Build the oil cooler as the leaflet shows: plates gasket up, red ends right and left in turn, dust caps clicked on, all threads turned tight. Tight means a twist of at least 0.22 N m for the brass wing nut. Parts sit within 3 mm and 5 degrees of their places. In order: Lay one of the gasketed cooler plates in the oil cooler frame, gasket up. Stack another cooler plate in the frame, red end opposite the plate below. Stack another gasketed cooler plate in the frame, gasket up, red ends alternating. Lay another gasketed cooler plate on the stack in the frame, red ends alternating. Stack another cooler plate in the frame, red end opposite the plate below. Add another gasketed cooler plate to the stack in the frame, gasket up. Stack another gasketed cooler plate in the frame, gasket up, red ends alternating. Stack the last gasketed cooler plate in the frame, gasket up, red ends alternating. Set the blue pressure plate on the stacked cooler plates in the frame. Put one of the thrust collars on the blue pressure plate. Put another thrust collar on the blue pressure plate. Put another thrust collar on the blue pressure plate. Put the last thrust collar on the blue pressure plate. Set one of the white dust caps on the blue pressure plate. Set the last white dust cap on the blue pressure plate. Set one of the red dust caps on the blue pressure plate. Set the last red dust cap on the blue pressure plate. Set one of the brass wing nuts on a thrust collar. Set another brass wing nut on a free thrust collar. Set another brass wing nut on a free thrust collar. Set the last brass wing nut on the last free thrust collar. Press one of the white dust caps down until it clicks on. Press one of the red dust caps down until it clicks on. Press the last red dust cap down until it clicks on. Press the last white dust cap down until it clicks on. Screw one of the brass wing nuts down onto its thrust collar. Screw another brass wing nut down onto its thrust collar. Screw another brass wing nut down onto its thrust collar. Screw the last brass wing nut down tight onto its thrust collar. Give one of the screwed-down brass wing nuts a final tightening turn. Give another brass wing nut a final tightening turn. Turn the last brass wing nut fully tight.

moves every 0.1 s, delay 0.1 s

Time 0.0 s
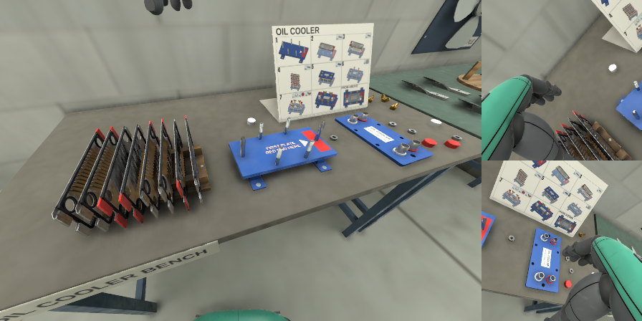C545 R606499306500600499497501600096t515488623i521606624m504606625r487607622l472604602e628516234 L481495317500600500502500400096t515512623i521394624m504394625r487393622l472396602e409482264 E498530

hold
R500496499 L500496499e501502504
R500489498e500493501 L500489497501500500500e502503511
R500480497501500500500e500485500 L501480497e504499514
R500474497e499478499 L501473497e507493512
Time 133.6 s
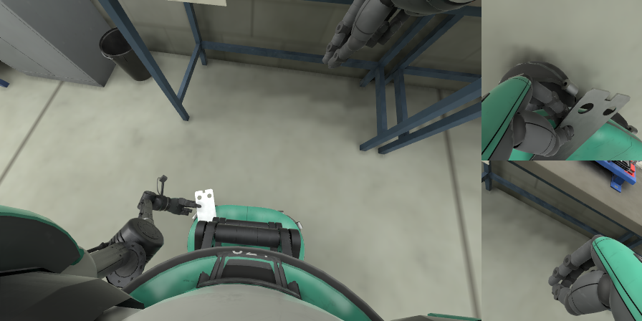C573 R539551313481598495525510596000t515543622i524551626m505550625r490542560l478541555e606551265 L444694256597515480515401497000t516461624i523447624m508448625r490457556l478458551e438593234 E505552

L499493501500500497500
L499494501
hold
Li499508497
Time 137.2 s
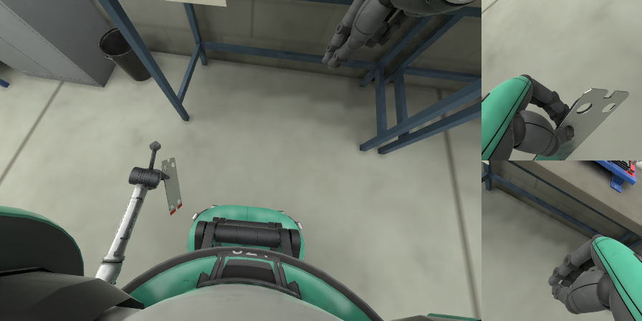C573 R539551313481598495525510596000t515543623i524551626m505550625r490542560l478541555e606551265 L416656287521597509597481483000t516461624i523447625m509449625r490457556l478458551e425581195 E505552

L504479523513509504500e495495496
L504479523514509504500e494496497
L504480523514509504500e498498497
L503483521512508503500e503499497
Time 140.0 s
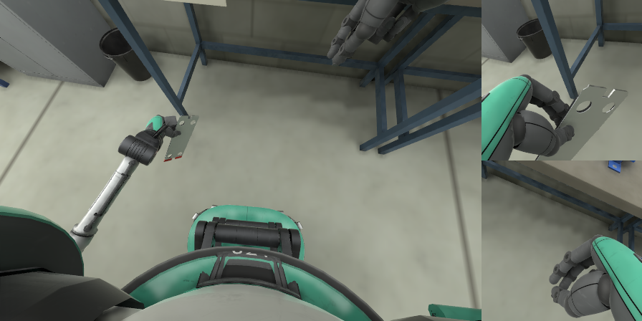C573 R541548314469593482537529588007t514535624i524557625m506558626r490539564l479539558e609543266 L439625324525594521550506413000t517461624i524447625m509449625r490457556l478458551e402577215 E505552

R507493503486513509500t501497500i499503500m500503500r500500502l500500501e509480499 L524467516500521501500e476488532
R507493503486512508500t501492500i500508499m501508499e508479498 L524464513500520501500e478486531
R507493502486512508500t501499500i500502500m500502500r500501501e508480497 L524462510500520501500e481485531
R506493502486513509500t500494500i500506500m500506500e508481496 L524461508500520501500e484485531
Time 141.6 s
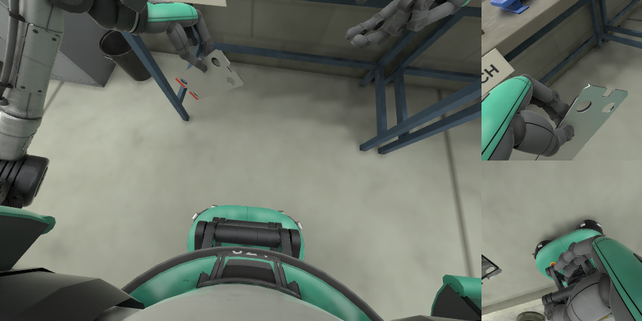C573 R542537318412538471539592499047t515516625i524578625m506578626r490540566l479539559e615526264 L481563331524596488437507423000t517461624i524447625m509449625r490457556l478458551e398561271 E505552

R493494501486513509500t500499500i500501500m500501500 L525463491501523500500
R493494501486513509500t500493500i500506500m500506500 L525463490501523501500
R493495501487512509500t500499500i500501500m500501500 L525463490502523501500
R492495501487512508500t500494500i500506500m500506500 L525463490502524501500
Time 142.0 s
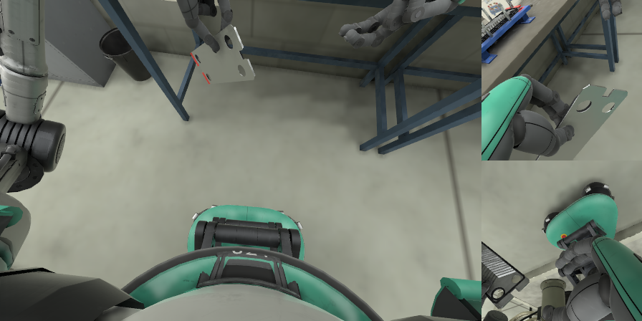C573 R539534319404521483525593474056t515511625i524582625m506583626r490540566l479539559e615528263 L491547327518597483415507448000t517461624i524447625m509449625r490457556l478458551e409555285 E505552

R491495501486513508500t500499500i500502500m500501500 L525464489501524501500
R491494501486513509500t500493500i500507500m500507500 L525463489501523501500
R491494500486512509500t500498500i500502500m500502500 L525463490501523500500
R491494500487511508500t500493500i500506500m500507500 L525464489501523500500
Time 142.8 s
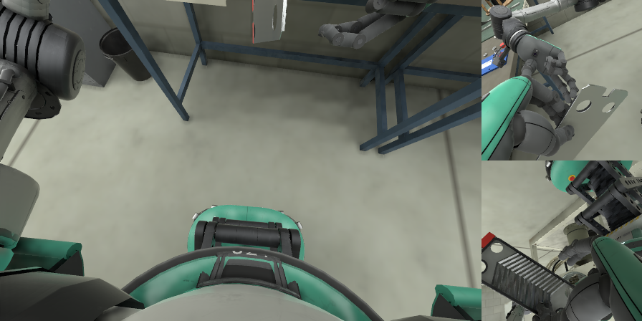C573 R532529320400500508496582443093t515493624i524600625m506601625r490540566l479539559e617531259 L510519318503598479401505511000t517461624i524447625m509449625r490457556l478458551e433531303 E505552

L510485496500509500500e510479504
Ri500501500 L505491497500505500500e504488502
hold
R500499500 L500499500
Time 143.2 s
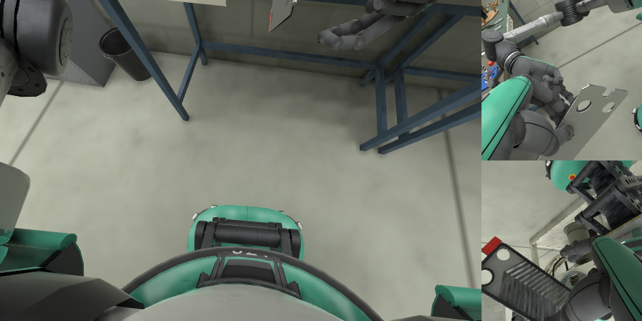C573 R532529320400500508496582443096t515490624i524604625m506604626r490540566l479539559e617531259 L513515317501598479402505520000t517461624i524447625m509449625r490457556l478458551e436525304 E505552

hold
hold
hold
R500498499 L500497499
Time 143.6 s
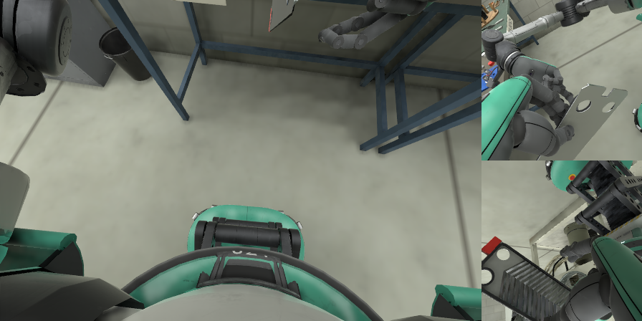C573 R532529320400500508496582443096t515490624i524604625m506604626r490540566l479539559e617531259 L513515317501598479402505520000t517461624i524447625m509449625r490457556l478458551e436525304 E505552

R500492498e498495499 L500491498501500500500e504495497
R500484498501500500500e496489498 L500484497e507488494
R499477498e493483497 L500477497e507480491
R499475497e492481498 L499474497501500500500e507476490
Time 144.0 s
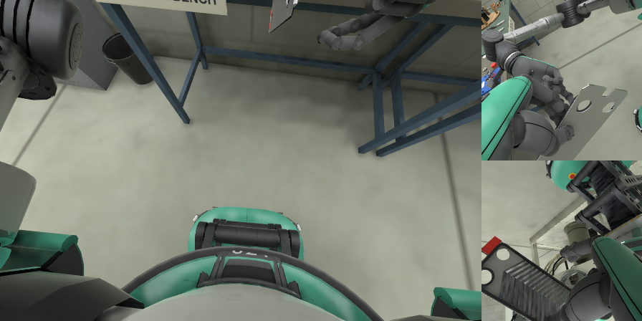C571 R533530323400500508496582444096t515490624i524604625m506604626r490540566l479539559e616534261 L513515319501598480402505520000t517461624i524447625m509449625r490457556l478458551e439527305 E505552

R500471499e492479498 L499470499e508472490
R500474500500500500500e493478498 L500474500e506473490
R500478500e493479497 L500477500e504475491
R500480500e494479497 L500479500e503476491
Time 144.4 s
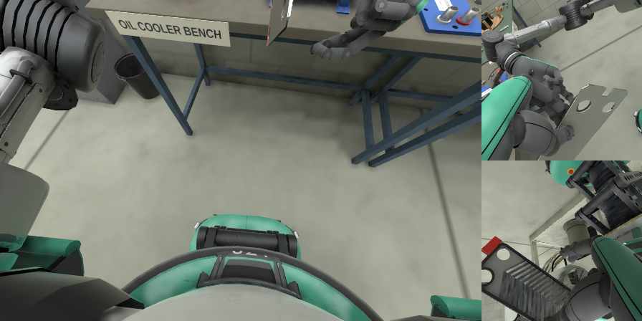C567 R533531328400500508496583444096t515490624i524604625m506604626r490540566l479539559e613537266 L514517324501598480402505520000t517461624i524447625m509449625r490457556l478458551e442529307 E505552

R500481499e494480497 L500480500501500500500e503477491
R500480500e494480497 L500480500e504477491
R499480500e493480497 L500479500e504476491
R500479500e493478497 L500479500e504476491
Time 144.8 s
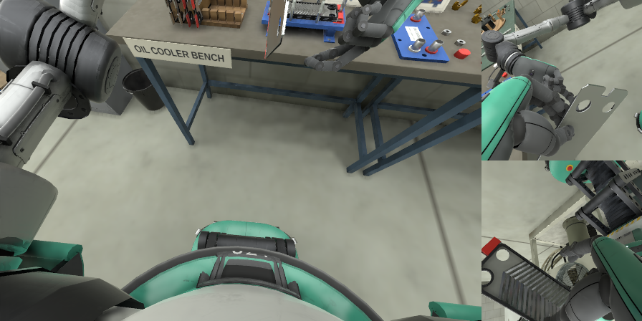C564 R534534333400500508495583444096t515490624i524604625m506604626r490540566l479539559e611540269 L514520329501598481402505520000t517461624i524447625m509449625r490457556l478458551e444530308 E505552

R500479500e493478497 L500479500e504475491
R500479500e493478498 L500478500e505475492
R499480500e493480498 L500479501500500500500e505476492
R500481500499500500500e492481498 L500481501e505478492
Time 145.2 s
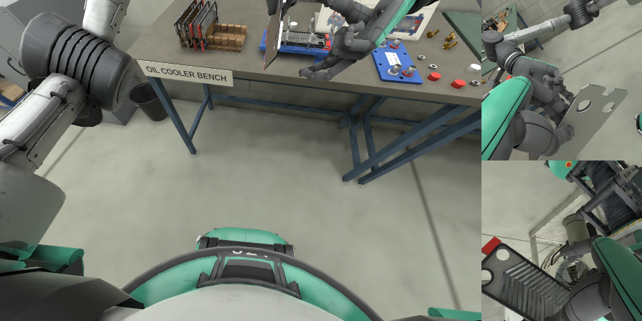C561 R534537338400500508496583444096t515490624i524604625m506604626r490540566l479539559e609543273 L515522335501598481402505521000t517461624i524447625m509449625r490457556l478458551e446531309 E505552

R500483501e492482498 L500483501e505478492
R500487501e492484497 L500486501500500500500e504481492
R500494501e494492498 Le504490495
Re496500500
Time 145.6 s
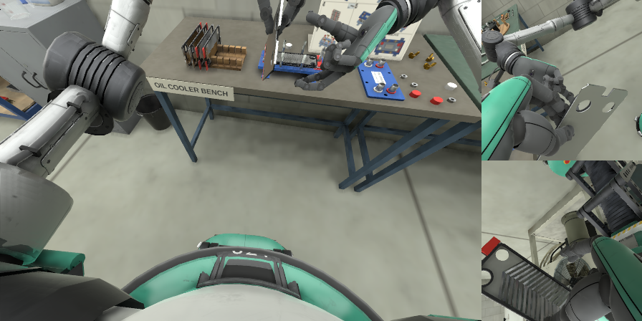C559 R535541343400500508495582443096t515490624i524604625m506604626r490540566l479539559e606546277 L515527339501598480402505521000t517461624i524447625m509449625r490457556l478458551e448534310 E505552

L500501501499500501500
hold
L500497500500500500500
hold
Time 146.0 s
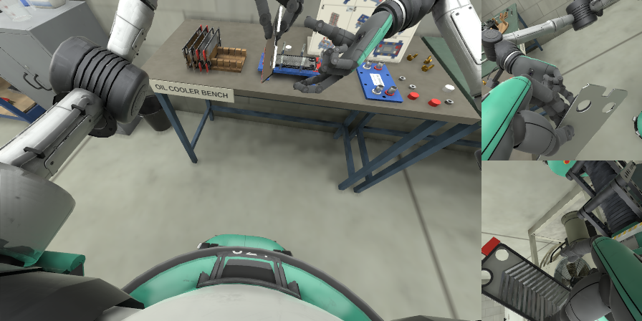C559 R535542342400500508495582443096t515490624i524604625m506604626r490540566l479539559e605547276 L515527339500598479402505521000t517461624i524447625m509449625r490457556l478458551e449534310 E505552

E493495
E472478
E445457
E427443
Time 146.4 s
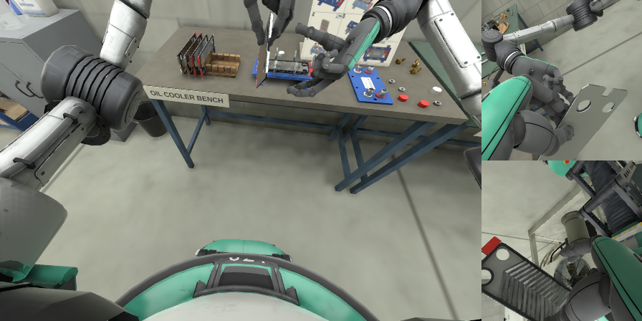C555 R525543344400500499501582443096t515490624i524604625m506604626r490540566l479539559e601548284 L506528339502598479401505512000t517461624i524447625m509449625r490457556l478458551e442535304 E500548

Lt501478490m496512493 E431446
R500499499
hold
hold
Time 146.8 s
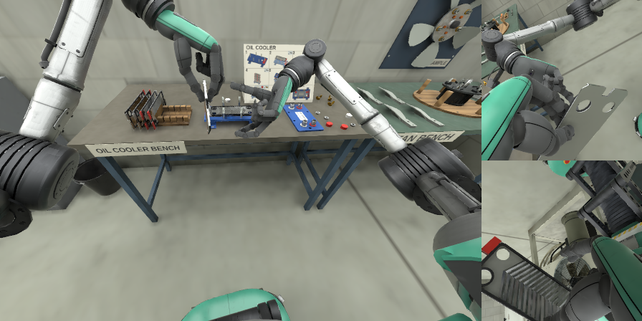C544 R499546343403500476514582445096t515490624i524604625m506604626r490540566l479539559e586551303 L481531334507598481401505489000t517461624i524446625m509449625r490457556l478458551e427538285 E487537

hold
hold
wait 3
B502500500
B505500500
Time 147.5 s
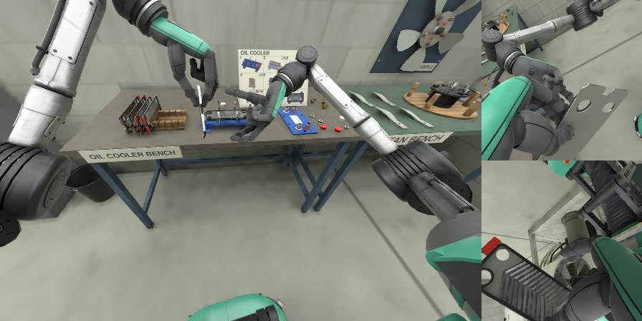C544 R498546343403500475514582445096t515490624i524604625m506604626r490540566l479539559e586551304 L480531333507598481401505488000t517461624i524446625m509449625r490457556l478458551e427538285 E486537

B509500500
B513500500
B516499500
B519499500
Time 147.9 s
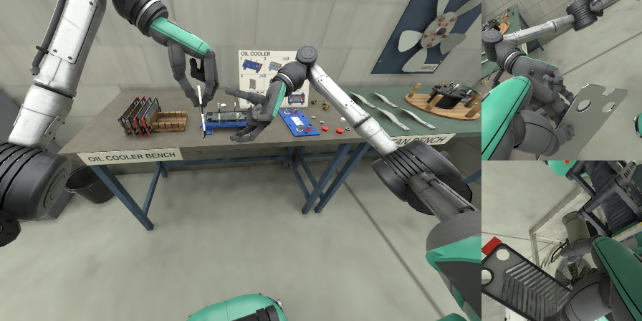C544 R498546343403500475514582445096t515490624i524604625m506604626r490540566l479539559e586551303 L480531333507598481401505488000t517461624i524446625m509449625r490457556l478458551e427538285 E486537

B522499500
B525499499
B527499499
B530500500
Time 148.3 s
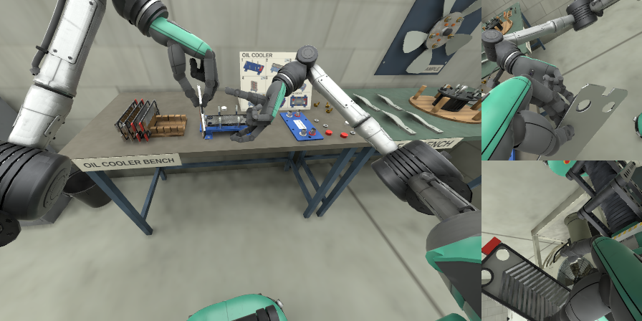C544 R498546343403500475514582445096t515490624i524604625m506604626r490540566l479539559e586551303 L480531333507598481401505488000t517461624i524446625m509449625r490457556l478458551e427538285 E486537

B532500500
B534499500
B536498500
B538499500
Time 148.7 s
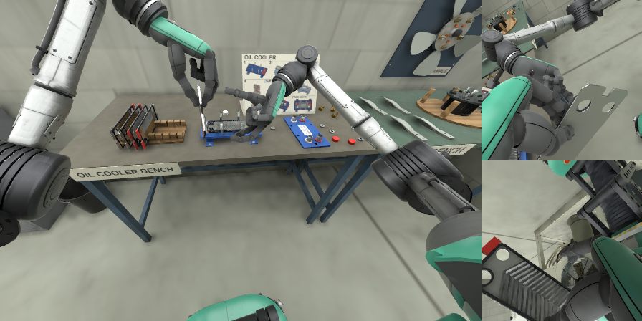C544 R498546343403500475514582445096t515490624i524604625m506604626r490540566l479539559e586551304 L480531333507598481401505488000t517461624i524446625m509449625r490457556l478458551e427538285 E486537

B539499499
B540499499
B540498500
B541499500
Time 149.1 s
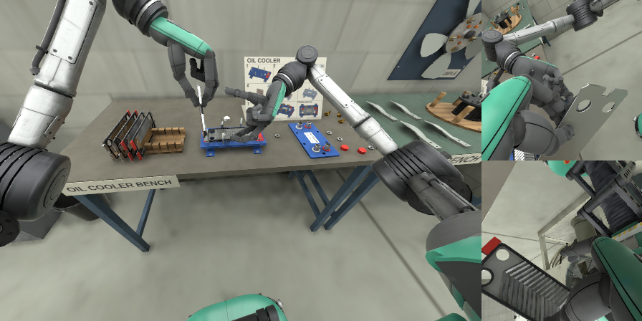C544 R498546343403500475514582445096t515490624i524604625m506604626r490540566l479539559e586551303 L480531333507598481401505488000t517461624i524446625m509449625r490457556l478458551e427538284 E486537

B541499499
B540499499
B539498500
B539499500
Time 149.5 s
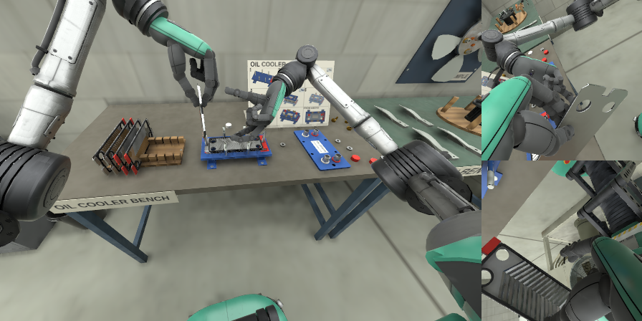C544 R498546343403500475514582445096t515490624i524604625m506604626r490540566l479539559e586551303 L480532333507598481401505488000t517461624i524446625m509449625r490457556l478458551e427538284 E486537

B538499500
B537499499
B535499500
B533499500
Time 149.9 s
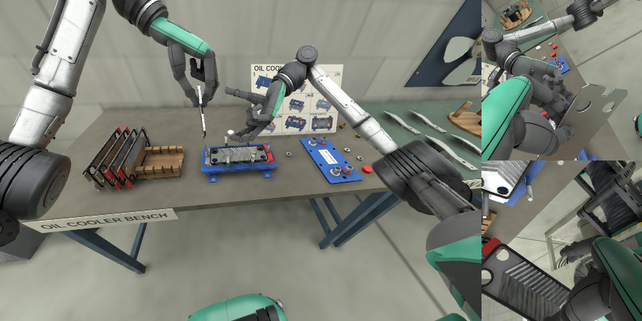C544 R498546343403500475514582445096t515490624i524604625m506604626r490540566l479539559e586551303 L480532333507598481401505488000t517461624i524446625m509449625r490457556l478458551e427538284 E486537

B530499500
B528499499
B525499499
B522499500
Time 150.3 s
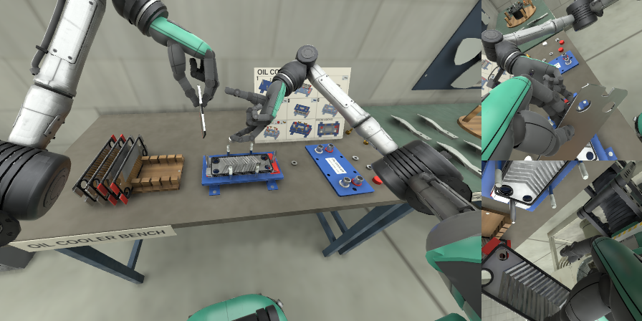C544 R498546343403500475514582445096t515490624i524604625m506604626r490540566l479539559e586551303 L480531333507598481401505488000t517461624i524446625m509449625r490457556l478458551e427538284 E486537

B519500500
B516500500
B513500500
B510499500
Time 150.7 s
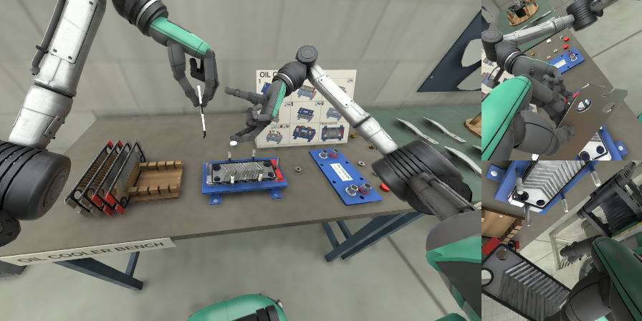C544 R498546343403500475514582445096t515490624i524604625m506604626r490540566l479539559e586551303 L480532333507598481401505488000t517461624i524446625m509449625r490457556l478458551e427538284 E486537

B506500500
B503500500
hold
hold
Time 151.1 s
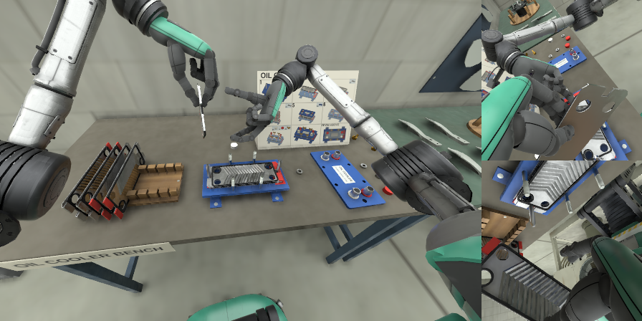C544 R498546343403500475514582445096t515490624i524604625m506604626r490540566l479539559e586551303 L480531333507598481401505488000t517461624i524446625m509449625r490457556l478458551e427538284 E486537

hold
hold
R491500497499500500500
R482500494498500500500
